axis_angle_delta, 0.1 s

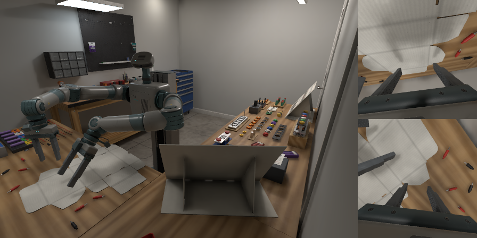R 753 13 72, -2 3 -100, 61 -79 -4, 67. L 770 208 54, 68 -7 -73, 11 99 0, 109. Base. Camera 1009 987 569, -75 -55 -36, -59 81 -1

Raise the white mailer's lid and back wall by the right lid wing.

right position: 2.1 0.9 -2.7; rotation: 0.02 0.02 -1.00 30.5; gripper: 6.5
left position: 0.3 -0.2 -3.0; rotation: -0.15 -0.96 -0.24 1.1
base: 0.0 0.0 0.0
